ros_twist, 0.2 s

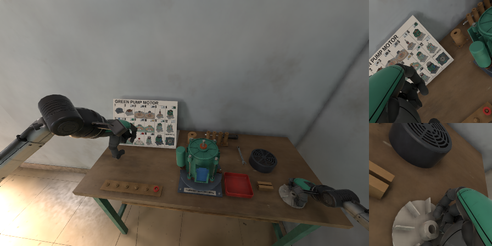R 474 -451 5, 0 0 -100, 99 -11 0, 24, tips 16 20 106, 16 74 107, 6 44 74, -10 40 66, -22 39 60. L 400 232 318, 1 -1 -100, -99 15 -1, 23, tips 16 -20 107, 17 -73 108, 6 -43 74, -10 -40 66, -21 -39 59. Base. Camera 108 10 648, 81 9 -59, 11 -99 0

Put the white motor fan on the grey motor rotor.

right_twist: {linear: {x: 0.000, y: 0.000, z: 0.000}, angular: {x: 0.00, y: 0.00, z: 0.00}}
right_gripper: {position: 0.019}
right_thumb: {thumb_x: 0.005, thumb_y: 0.021, thumb_z: 0.000}
right_index: {index_x: 0.005, index_y: -0.023, index_z: 0.000}
right_middle: {middle_x: 0.000, middle_y: 0.000, middle_z: 0.000}
right_ring: {ring_x: 0.000, ring_y: 0.000, ring_z: 0.000}
right_little: {little_x: 0.000, little_y: 0.000, little_z: 0.000}
left_twist: {linear: {x: 0.000, y: 0.000, z: 0.000}, angular: {x: 0.00, y: 0.00, z: 0.00}}
left_gripper: {position: 0.023}
left_thumb: {thumb_x: 0.000, thumb_y: 0.000, thumb_z: 0.000}
left_index: {index_x: 0.000, index_y: 0.000, index_z: 0.000}
left_middle: {middle_x: 0.000, middle_y: 0.000, middle_z: 0.000}
left_ring: {ring_x: 0.000, ring_y: 0.000, ring_z: 0.000}
left_little: {little_x: 0.000, little_y: 0.000, little_z: 0.000}
cmd_vel: {linear: {x: 0.000, y: 0.000}, angular: {z: 0.00}}
